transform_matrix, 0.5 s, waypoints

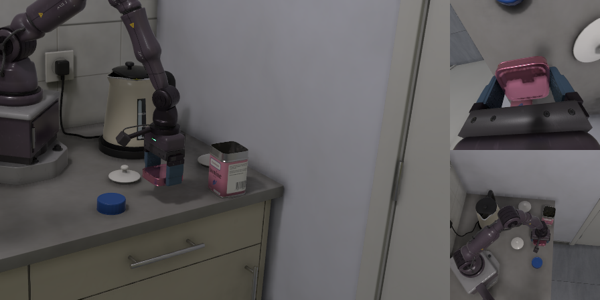R 388 -87 64, 0 0 -100, -70 72 0, 81. Camera 696 -1670 744, -10 93 -36, 99 13 7
matrix: -0.719 -0.695 0.004 0.388 -0.695 0.719 -0.001 -0.087 -0.002 -0.004 -1.000 0.064; gripper: 0.081

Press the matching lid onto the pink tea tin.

matrix: -0.763 -0.647 0.003 0.470 -0.647 0.763 -0.002 -0.038 -0.001 -0.004 -1.000 0.162; gripper: 0.071
